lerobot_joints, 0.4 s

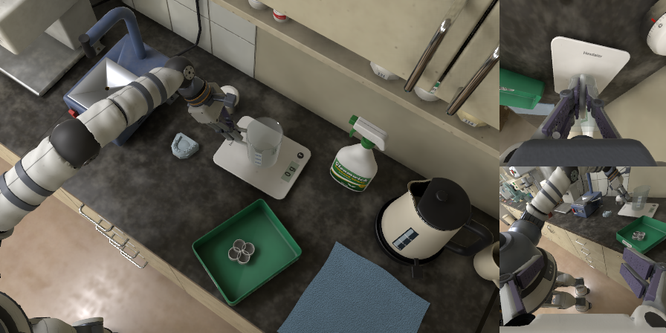R joints 147 69 79 115 -21 -66 150, 292 -111 311, -8 86 -50, 95 -7 -29, 120. L joints 134 19 -35 48 56 -65 98, 587 437 106, 46 -26 -85, 49 87 0, 9. Torso joints 414. Camera 503 -109 1134, 9 40 -91, 98 -19 2
{"right_j1.pos": 146.7, "right_j2.pos": 68.9, "right_j3.pos": 78.8, "right_j4.pos": 114.9, "right_j5.pos": -20.6, "right_j6.pos": -66.0, "right_j7.pos": 150.2, "right_grip.pos": 100, "left_j1.pos": 134.1, "left_j2.pos": 19.5, "left_j3.pos": -34.9, "left_j4.pos": 47.8, "left_j5.pos": 56.3, "left_j6.pos": -64.9, "left_j7.pos": 97.7, "left_grip.pos": 7, "t1.pos": 413.9}

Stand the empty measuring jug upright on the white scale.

{"right_j1.pos": 146.7, "right_j2.pos": 68.9, "right_j3.pos": 78.8, "right_j4.pos": 114.9, "right_j5.pos": -20.6, "right_j6.pos": -66.0, "right_j7.pos": 150.2, "right_grip.pos": 100, "left_j1.pos": 133.3, "left_j2.pos": 19.8, "left_j3.pos": -34.4, "left_j4.pos": 47.8, "left_j5.pos": 56.6, "left_j6.pos": -64.4, "left_j7.pos": 97.2, "left_grip.pos": 0, "t1.pos": 413.9}
